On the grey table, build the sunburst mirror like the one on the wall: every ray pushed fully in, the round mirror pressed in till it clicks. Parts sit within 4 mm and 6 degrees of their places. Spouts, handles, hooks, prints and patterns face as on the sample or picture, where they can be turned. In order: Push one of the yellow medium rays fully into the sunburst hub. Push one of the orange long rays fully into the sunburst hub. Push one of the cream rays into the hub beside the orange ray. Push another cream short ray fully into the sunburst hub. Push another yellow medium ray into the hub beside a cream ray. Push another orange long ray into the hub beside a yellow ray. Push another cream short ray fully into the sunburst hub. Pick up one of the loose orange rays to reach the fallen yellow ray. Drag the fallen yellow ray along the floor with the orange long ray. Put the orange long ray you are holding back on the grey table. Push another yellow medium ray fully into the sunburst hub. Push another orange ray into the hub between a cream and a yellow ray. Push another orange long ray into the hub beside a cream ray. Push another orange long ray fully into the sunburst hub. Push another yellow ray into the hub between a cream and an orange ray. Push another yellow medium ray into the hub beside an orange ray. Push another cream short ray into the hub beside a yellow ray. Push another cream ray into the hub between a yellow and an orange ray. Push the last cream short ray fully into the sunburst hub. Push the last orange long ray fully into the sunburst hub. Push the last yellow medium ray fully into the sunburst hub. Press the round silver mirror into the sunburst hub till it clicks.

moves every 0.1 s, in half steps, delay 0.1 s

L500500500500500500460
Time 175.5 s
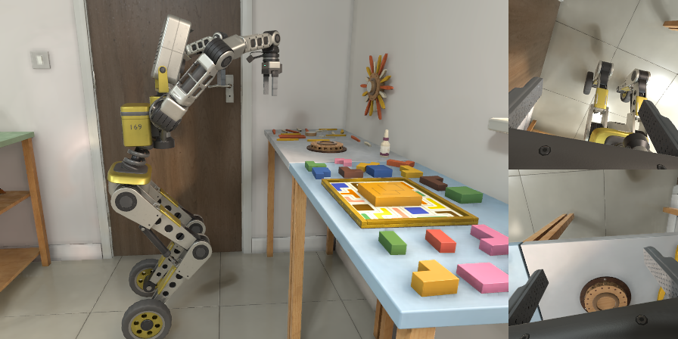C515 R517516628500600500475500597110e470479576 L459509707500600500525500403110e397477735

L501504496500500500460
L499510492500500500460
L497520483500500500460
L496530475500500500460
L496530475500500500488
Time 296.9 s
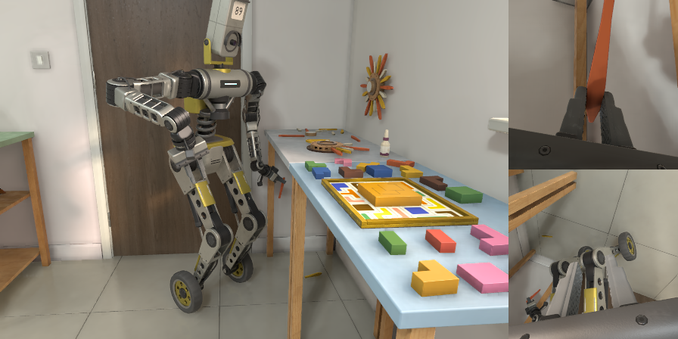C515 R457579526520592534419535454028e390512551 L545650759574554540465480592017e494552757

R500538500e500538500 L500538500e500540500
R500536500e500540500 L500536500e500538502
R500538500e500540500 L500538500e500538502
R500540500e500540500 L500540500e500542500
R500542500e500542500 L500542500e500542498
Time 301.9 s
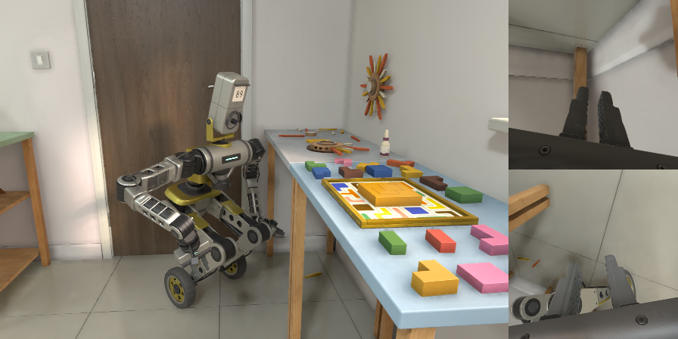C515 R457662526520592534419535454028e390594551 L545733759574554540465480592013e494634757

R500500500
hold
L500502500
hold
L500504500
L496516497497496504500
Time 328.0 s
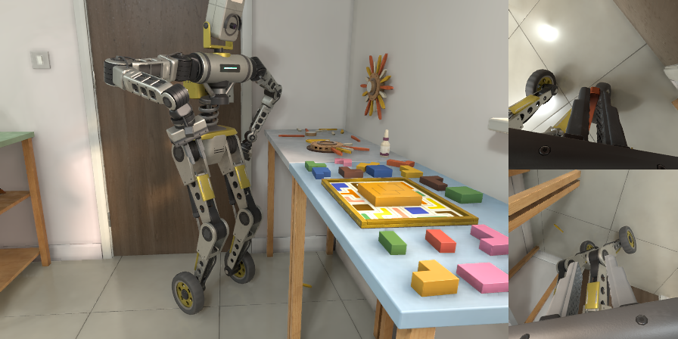C515 R457562526520592534419535454028e390495551 L468627752450586488564545562009e526517763

L418328529489520567500
L429310527492516561500
L442312521495512554500
L458332511497506542500
L471358503497502532500
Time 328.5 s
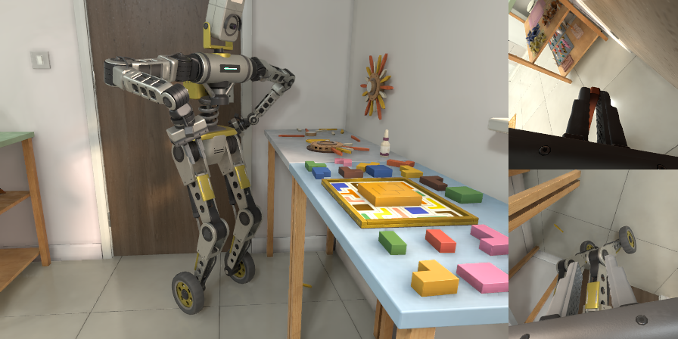C515 R457562526520592534419535454028e390495551 L449580759412546494538579548009e543501759

L482388497498500524500
L489418494499498516500
L493446495498498510500
L496472497499500506500
hold
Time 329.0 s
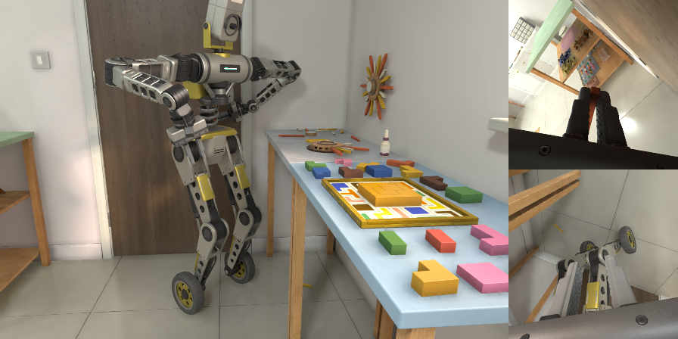C515 R457562526520592534419535454028e390495551 L445555758405531493524585547009e550490754

L500500500
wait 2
L502502500
L513508496498500498500
L536518490493504495500
L564528480486510489500
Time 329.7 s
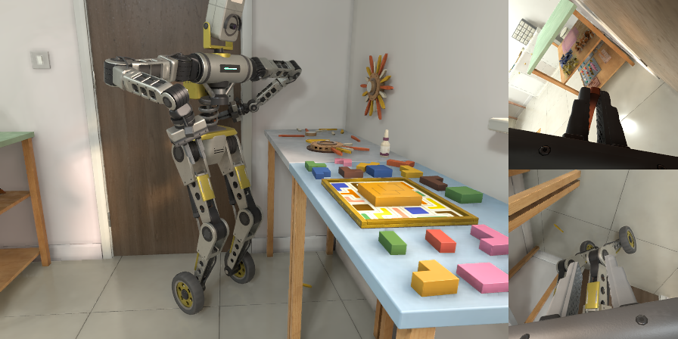C515 R457562526520592534419535454028e390495551 L446555758405531493524585547009e551490753

L590532471480516485500e523454473
L612532462475520482500
L627526458467526478500
L638514454461534477500
L640496453455540478500e501406460
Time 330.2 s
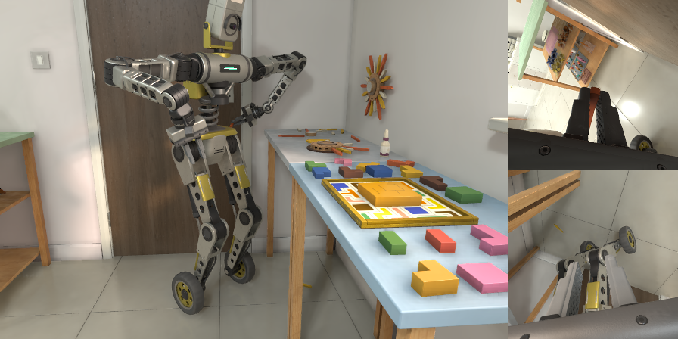C515 R457562526520592534419535454028e390495551 L472563749410544501543587523009e557476745

L634480454452542482500e483404471
L618468459454540486500e469412481
L599458468459538491500e461426489
L581454475464534494500e458438497
L564456480470530497500e459454503
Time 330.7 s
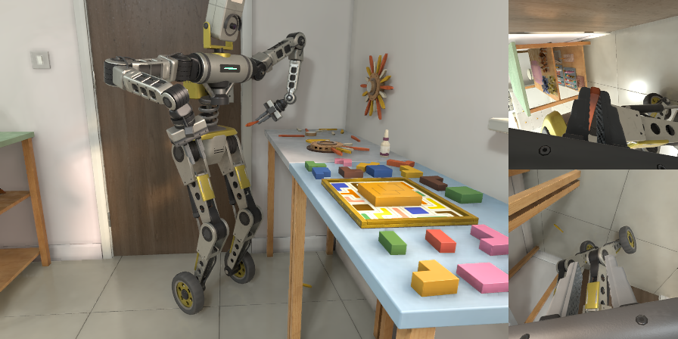C515 R457562526520592534419535454028e390495551 L506557738421560511554578469009e552453738

L549460486476526500500e465468504
L534468490482518501500e473478504
L521480493490510500500e485488504
L509492497496504501500
L502498500
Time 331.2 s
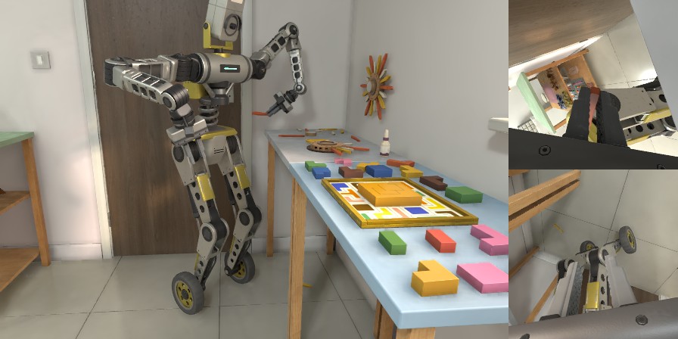C515 R457562526520592534419535454028e390495551 L518548734424563515546568443009e544444738

R500500500
L500500500500500500500
hold
L509506497496504497500
L532522491490514488500e500512514
L571540477479528478500e501532529
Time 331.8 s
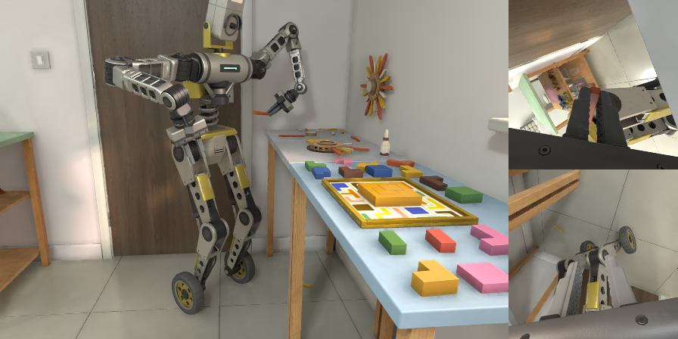C515 R457562526520592534419535454028e390495551 L519548734424563515545568442009e544444739

L606552459467542468500e501548543
L630552441457550464500e502564551
L636542426451550465500e504576549
L631528419450546471500e509584540
L618512423455540478500e513580529
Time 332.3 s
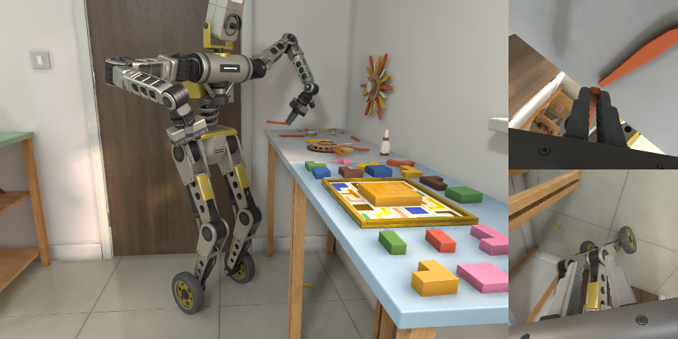C515 R457562526520592534419535454028e390495551 L548560721451586514531532410009e544458750

L594500435464532486500e518570513
L567496450473522491500e515550505
L540496470485512495500e510532502
L514498488
hold
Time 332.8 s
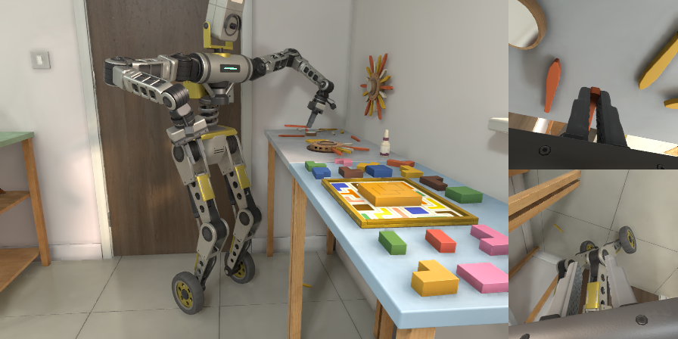C515 R457562526520592534419535454028e390495551 L570561705463593498508501400009e548475754

L500500500
hold
L500502500
L498512500498500498500
L498526500499500496500
L500538502501500496500
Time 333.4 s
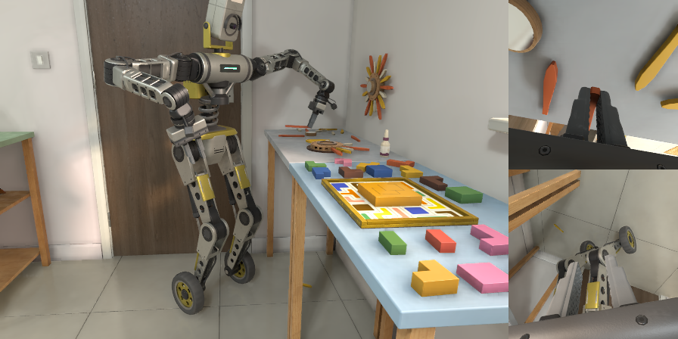C515 R457562526520592534419535454028e390495551 L570562705464593497508500400009e548475754

L500544500501500496500
L500542500501500494500
L500534500
L500524500499500496500
L500516500498500498509
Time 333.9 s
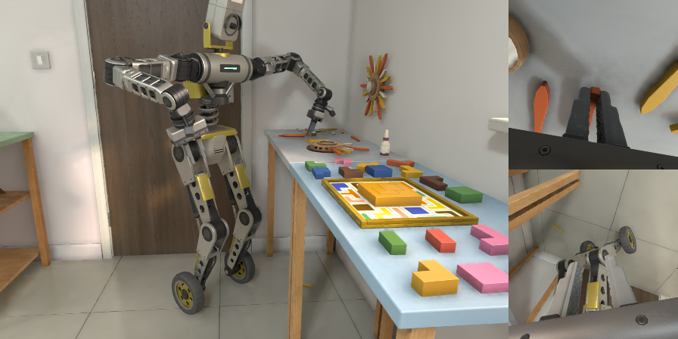C515 R457562526520592534419535454028e390495551 L570572705468595498507500400009e550480753

hold
L500502500
hold
hold
L500498500
L500494500
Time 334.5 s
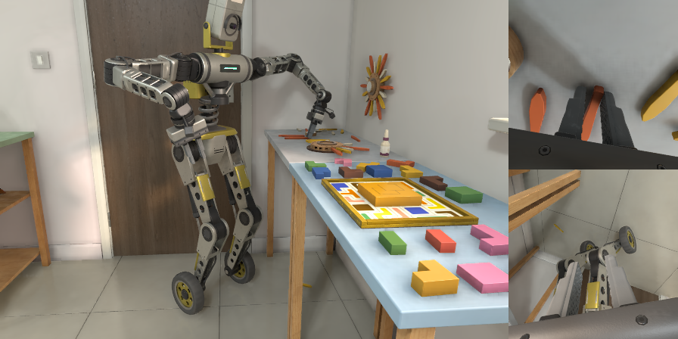C515 R457562526520592534419535454028e390495551 L570574705469595497507499400018e551481753

L500480500
L500466500
L500454500
L500450500
L500464500
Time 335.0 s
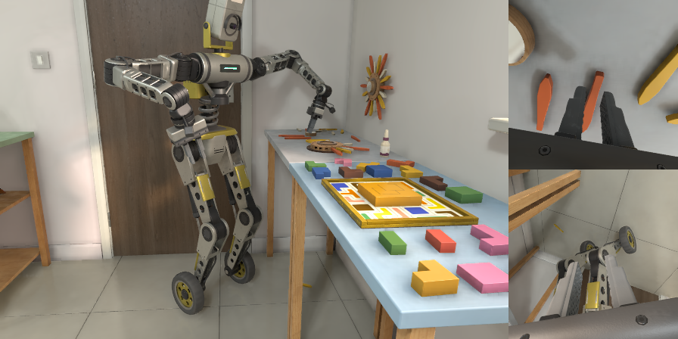C515 R457562526520592534419535454028e390495551 L570566705469595497507499400018e549476754

hold
hold
hold
L498500502502500500500
L480492509505500505500
L450476522510502514500
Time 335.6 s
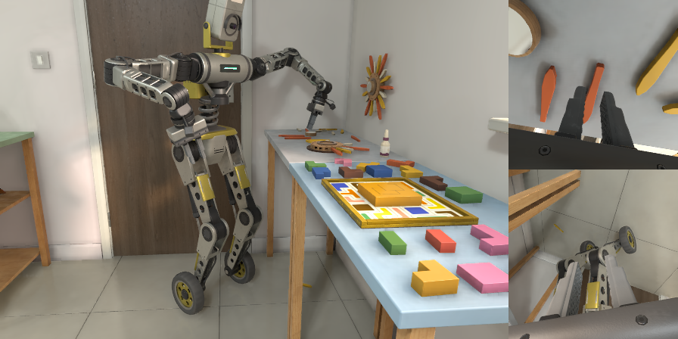C515 R457562526520592534419535454028e390495551 L570563705469595498507500400018e548473754

L415458536514506525500
L387440546519506534500
L368424551524506540500e465426488
L360414549525504545500e463418480
L367414543525502545500e463426478
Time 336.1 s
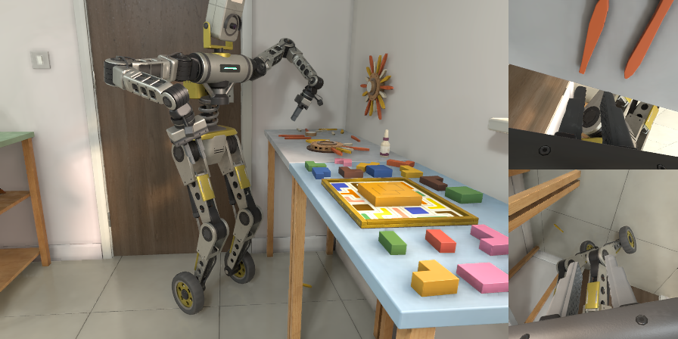C515 R457562526520592534419535454028e390495551 L546550715447584513501516401018e541459753

L387422532522500538500e467440478
L415438520515500529500e475456482
L452462510509500518500
L481486503
hold
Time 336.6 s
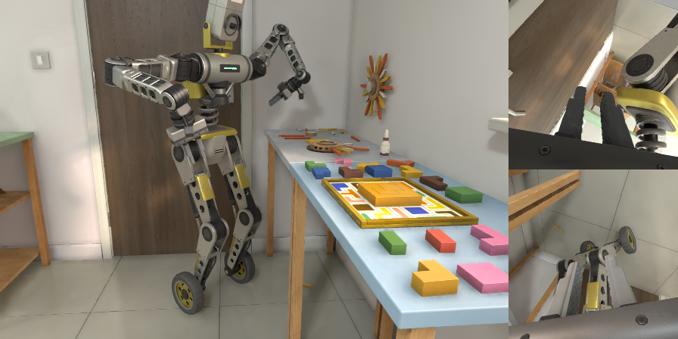C515 R457562526520592534419535454028e390495551 L520532723426562526493532405018e533444748

L500500500500498502500
hold
hold
L498506498500498502500
L491516492501490506500
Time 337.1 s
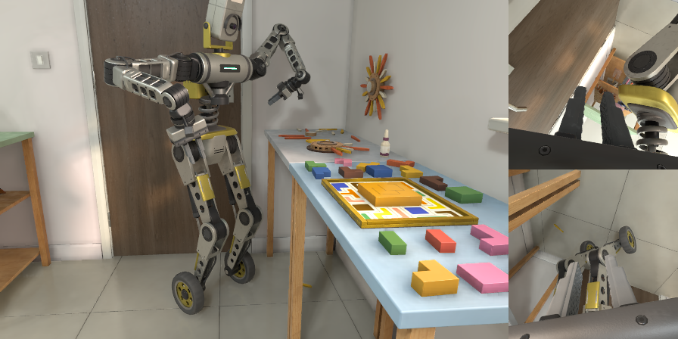C515 R457562526520592534419535454028e390495551 L519532723425561525494532405018e533445748

L480530488502480511500e529520497
L466544484506470515500e542528493
L454554482511462520500e551544496
L440562482516454523500e553560501
L425570487526446527500e552572503
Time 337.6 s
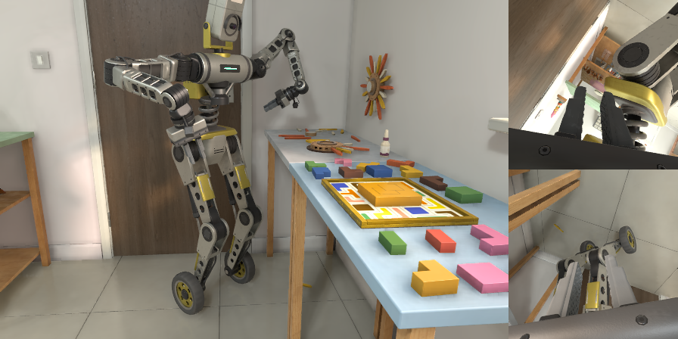C515 R457562526520592534419535454028e390495551 L512541720414551510510536407018e542452748

L409572497538442529500e546584506
L393568510548444530500e535594508
L378560524558448530500e520594514
L365548540566454529500e505590519
L356530551568462530500e494586521
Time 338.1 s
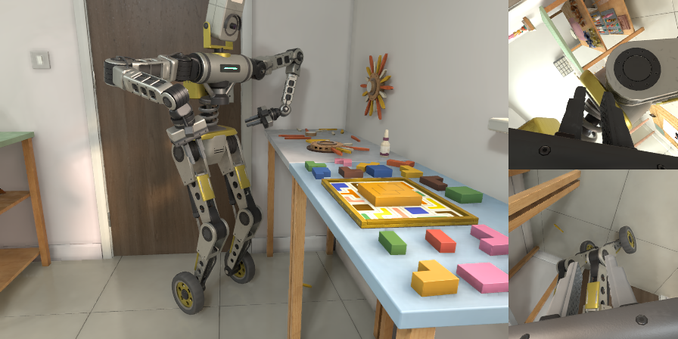C515 R457562526520592534419535454028e390495551 L485560721407528478536574443018e553476750

L352510560568470530500
L359490564566478527500
L372476560559486524500
L392468553547494520500
L418468541536498516500
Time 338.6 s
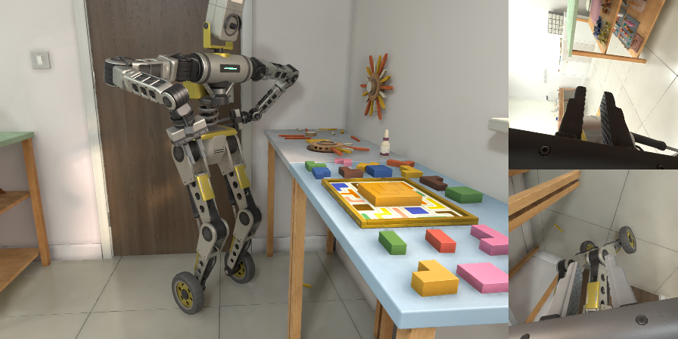C515 R457562526520592534419535454028e390495551 L447561737408521468520598507018e547497756

L449476528525500510500
L475488514512500504500
hold
hold
hold
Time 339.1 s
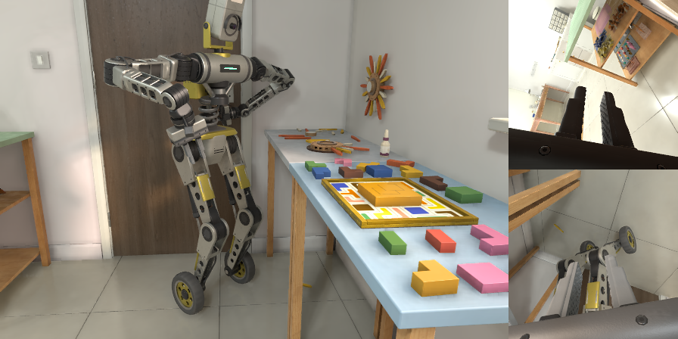C515 R457562526520592534419535454028e390495551 L434556743406520470512596526018e543501759

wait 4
L502502500
L502516500500502498500
L504544503502504490500
L508576503501504482500
L514606500503504472500
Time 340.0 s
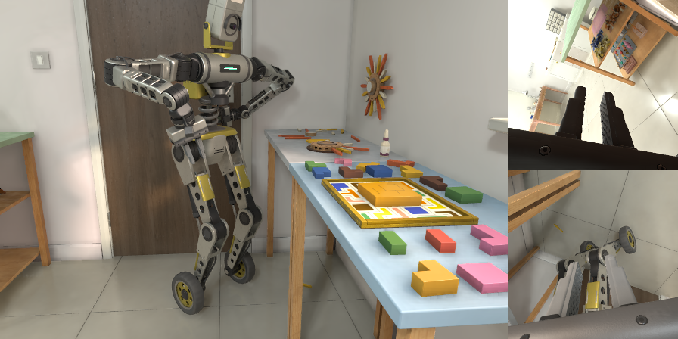C515 R457562526520592534419535454028e390495551 L435560743407523472515595526018e542502759

L525636494504504464500e468538509
L541662485505502456500e460540511
L561680476511496449500e454544510
L583690467514490441500e450550506
L605688465519482436500e445552503
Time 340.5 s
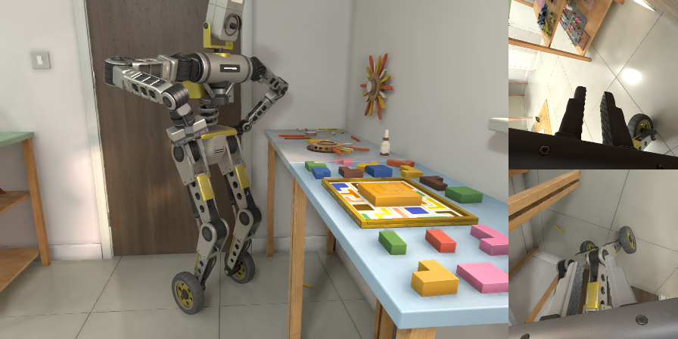C515 R457562526520592534419535454028e390495551 L442594741417550475543585529018e533513761

L629678469521474435500
L645660482525466433500
L650634503529458436500
L648606527531454438500e430536496
L635580551532454443500
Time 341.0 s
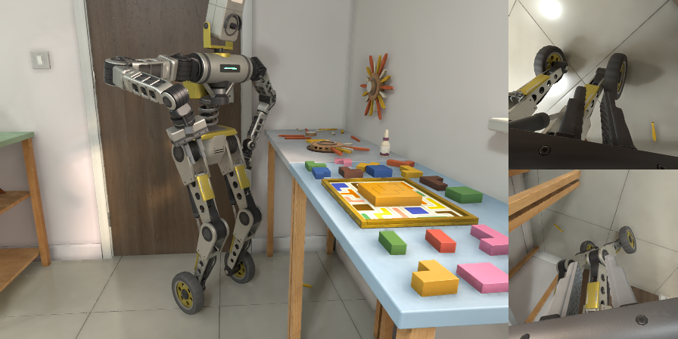C515 R457562526520592534419535454028e390495551 L479645734473594477571535560018e516526761

L616554568531454448500
L589532584532456457500
L567514586529460462500
L546502579525468470500
L525498567520474477500e463508492
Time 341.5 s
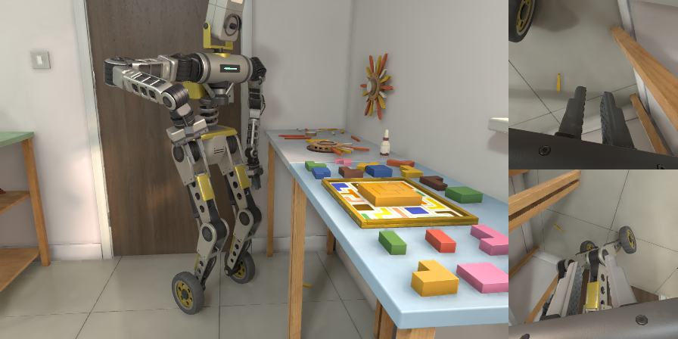C515 R457562526520592534419535454028e390495551 L508658753522597505544486589018e501533759

L514496547513482484500e471506493
L506496525507490493500e485502495
Le496500499
L500500500
hold
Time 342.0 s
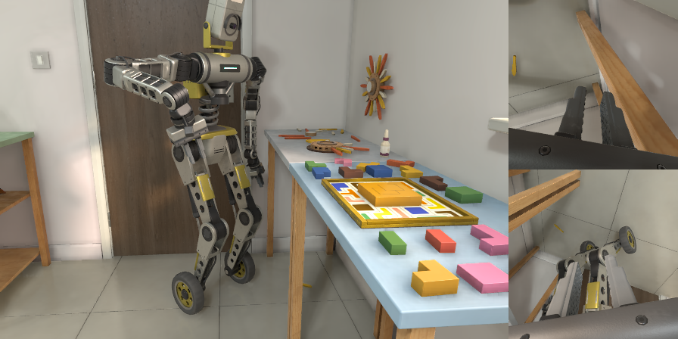C515 R457562526520592534419535454028e390495551 L512658764532593519528471592018e495535758

hold
hold
hold
L498500500
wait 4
R500504500 L500504500
R500512500e500512500 L500512500e500512498
R500518500e500520500 L500518500e500520500
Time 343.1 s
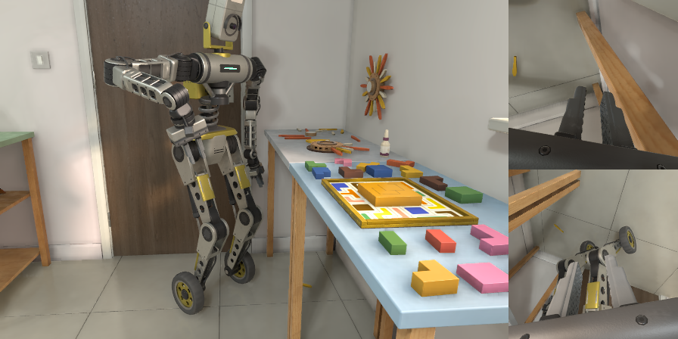C515 R457562526520592534419535454028e390495551 L512658764532593519528471592018e495535758

R500524500e500526500 L500524500e502524502
R500528500e500530500 L500528500e502530502
R500536500e500536500 L500536498e500536500
R500542500e500540500 L500542500e498542498
R500548500e500542500 L500546500e497548493
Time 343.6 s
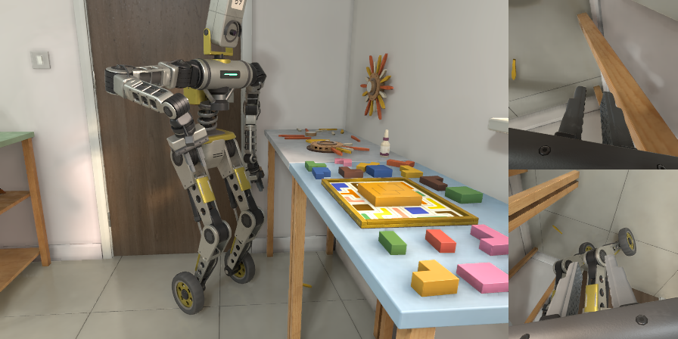C515 R457570526520592534419535454028e390503551 L512665764532593519528471592018e495542757

R500546500e502540500 L500546500e497546493
R500544500e500538500 L500544500e499544496
R500538500e500538500 L502540500e502540500
R500538500e500540500 L500538500e502538502
R500538500e500540500 L500538500e500538502
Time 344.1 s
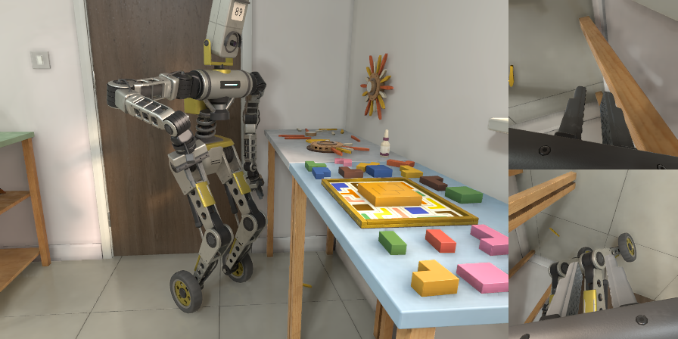C515 R457581526520592534419535454028e391514551 L512677764532593519528471592018e494554756

R500540500e500540500 L500540500e500540500
R500540500e500540500 L500542500e500542498
R500538500e500540500 L500540500e500540500
R500540500e500540500 L500540500e500540500
R500540500e500540500 L500538500e500540500
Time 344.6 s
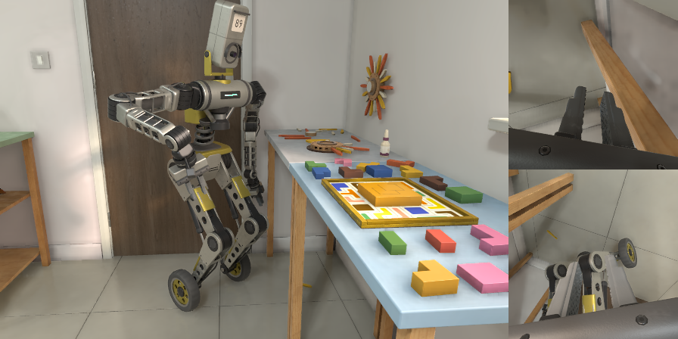C515 R457593526520592534419535454028e390525551 L512689764532593519528471592018e494565756

R500540500e500538500 L500538500e500538500
R500538500e500538500 L498538500e500538500
R500538500e500538500 L500538500e500540500
R500538500e500538500 L500538500e500540500
R500536500e500538500 L500536500e502536502
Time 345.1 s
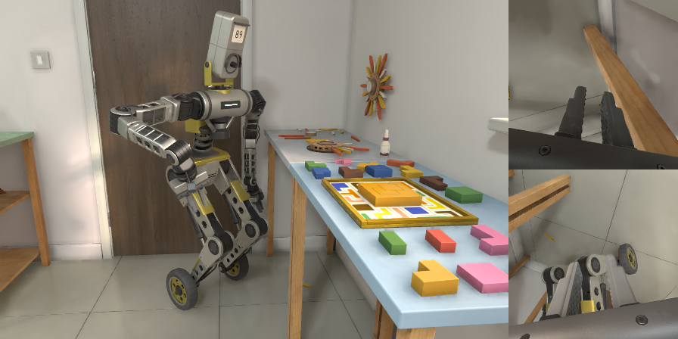C515 R457602526520592534419535454028e391535551 L512698764532593519528471592018e494576756

R500536500e500538500 L500536500e502536502
R500538500e500538500 L500538502e500538502
R500542500e500542500 L500542500e498544498
R500538500e500540500 L500538500e500540500
R500538500e500538500 L500536500e500538500
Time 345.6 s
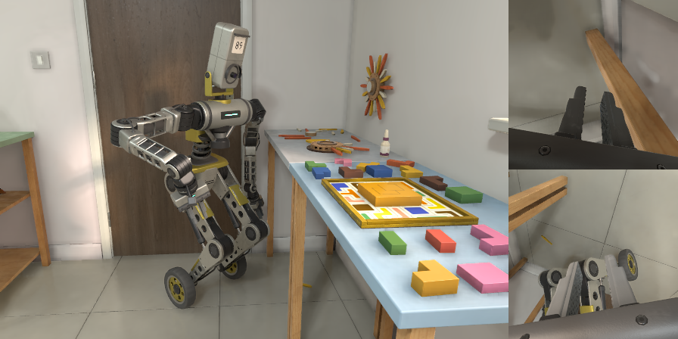C515 R457613526520592534419535454028e391546551 L512709764532593519528471592018e494587756

R500538500e500536500 L500538500e500538500
R500540500e500538500 L500540498e500540500
R500538500e500540500 L500538500e500540502
R500540500e500540500 L500540502e500542500
R500540500e500540500 L500540500e500542500
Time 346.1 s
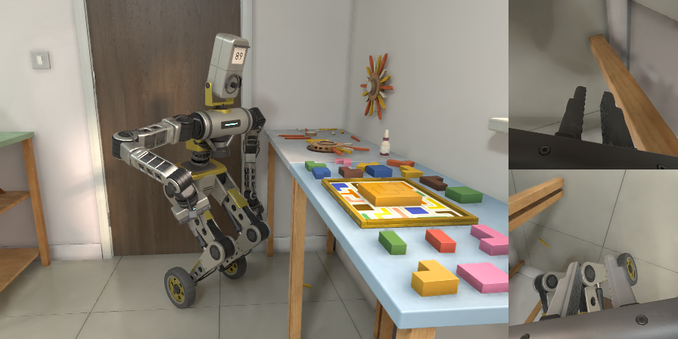C515 R457625526520592534419535454028e391556551 L512720764532593519528471592018e494597756

R500540500e500540500 L500542498e500542498
R500538500e500540500 L500540500e500540500
R500540500e500540500 L500540500e500540500
R500538500e500540500 L500536502e502538502
R500538500e500538500 L500536500e502538502
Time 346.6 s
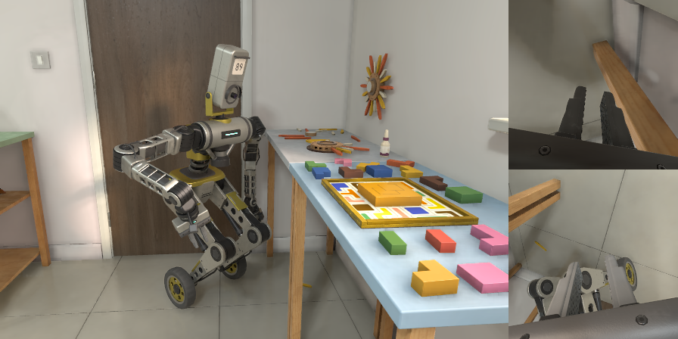C515 R457636526520592534419535454028e391567551 L512731764532593519528471592018e494608756

R500542500e500540500 L500540500e500542500
R500540500e500540500 L500540500e500542500
R500538500e500540500 L500540500e500540500
R500538500e500540500 L500538500e500540500
R500538500e500538500 L500538500e500538500
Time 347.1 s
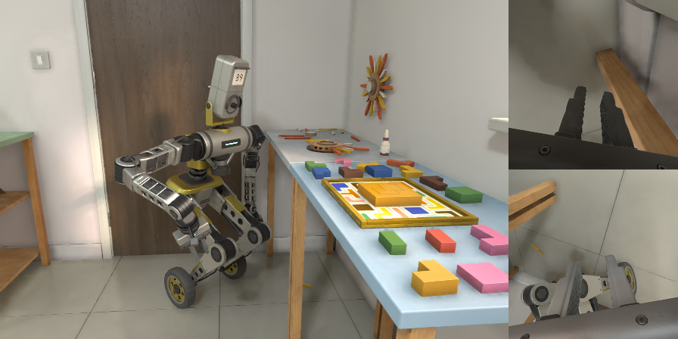C515 R457646526520592534419535454028e390578551 L512742764532593519528471592018e495619756

R500540500e500538500 L500538500e500540500
R500538500e500538500 L500538500e500540500
R500536500e500538500 L500538500e500538500
R500532500e498536500 L500534500e501534504
R498528500e498536502 L500528500e502528511
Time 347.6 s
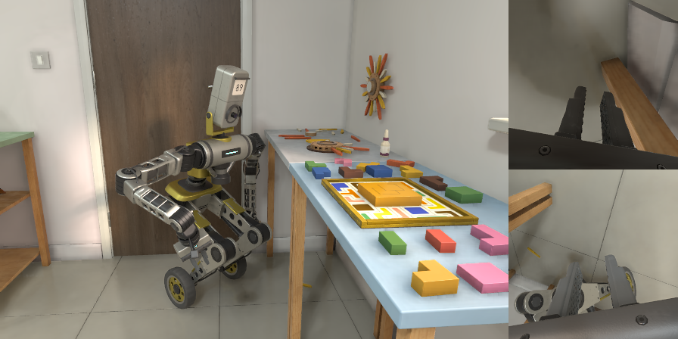C515 R457657526520592534419535454028e391589551 L512752764532593519528471592018e494629756

R500520500e498528502 L500520500e503520509
R500514500e500516500 L500512500e502514502
R500508500e500506500 L500506500e500508498
L500504500e498504498
Le498504498
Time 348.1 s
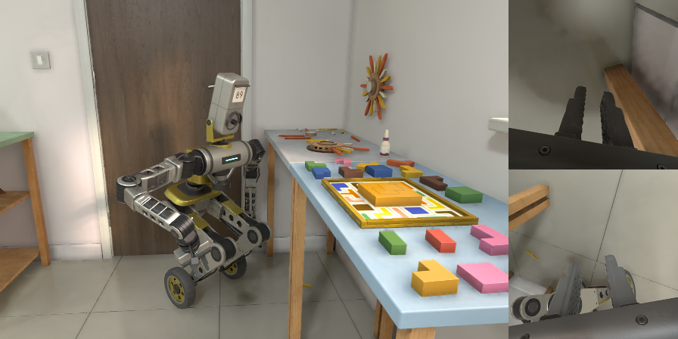C515 R457661526520592534419535454028e390595551 L512757764532593519528471591018e495634758

hold
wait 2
L502502498
L508508491
L516518478
L525528462500502502500
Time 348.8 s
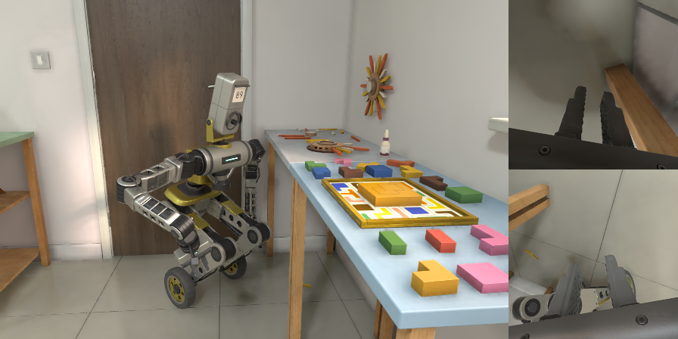C515 R457662526520592534419535454028e390595551 L512758763532593519528471592018e495635757

L538534445499502504500
L548540431497502506500
L561542417495504505500e536544457
L569542404493504505500e539544450
L574536395493506505500e548542445
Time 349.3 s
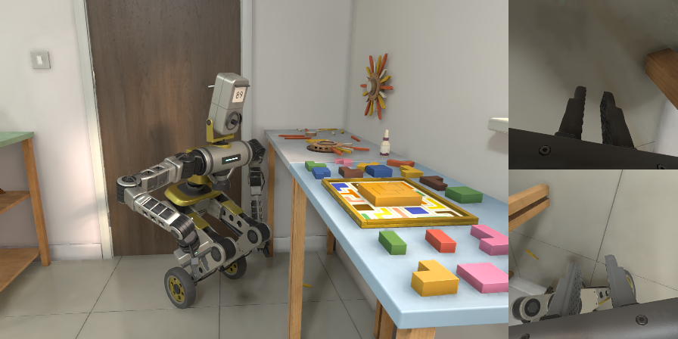C515 R457662526520592534419535454028e390595551 L523767747529594517531474591018e502644749

L580530388491508505500e552536442
L584522386489508504500e552530442
L583512390489508504500e550524444
L578504400489508502500
L570498412490508500500
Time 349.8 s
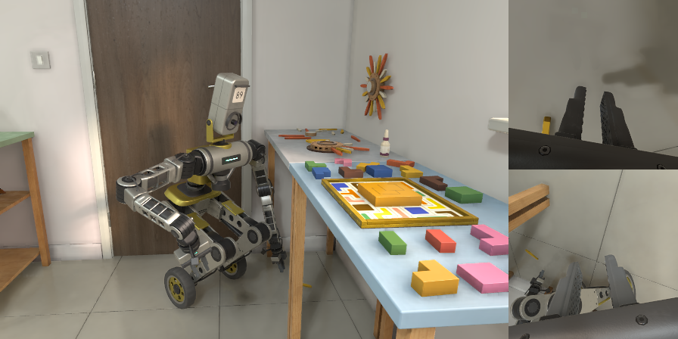C515 R457662526520592534419535454028e390595551 L543774720526596508537482591018e516654733

L556496430492506499500
L541494450494504499500e518504475
L521496471
L508498489
hold
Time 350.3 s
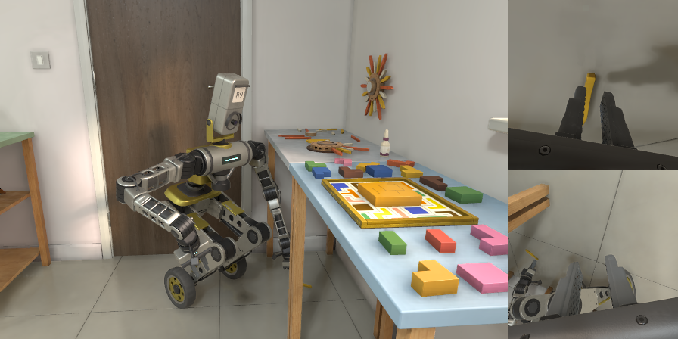C515 R457662526520592534419535454028e390595551 L558774700526597499543489590018e524655724

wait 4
L500500502
hold
hold
hold
L500508498498500500500
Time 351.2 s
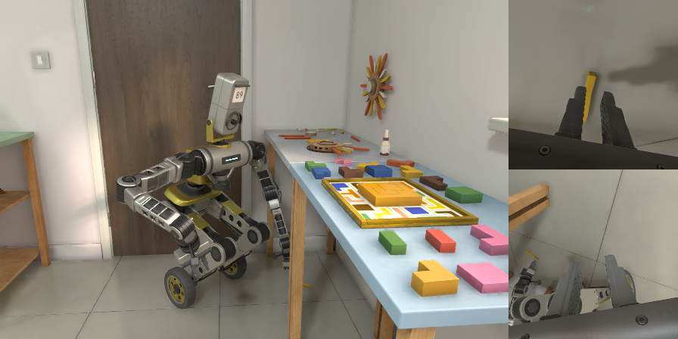C515 R457662526520592534419535454028e390595551 L558774700526596499542489590018e524655724

L500516498
L500524498498500500500
L502528498
L500526498
L500518498
